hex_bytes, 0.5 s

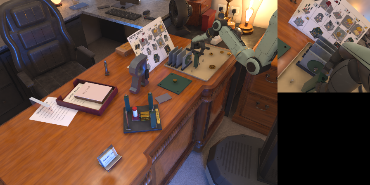R 344 850 1383, 0 100 1, -76 0 65, 8, tips 19 37 148, 22 75 150, 8 53 77, -13 50 69. Base. Camera 983, -5 65 76, 100 8 0

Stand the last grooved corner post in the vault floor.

9137C541F8068207AFFFF800800800800800800800800800800800800800800800
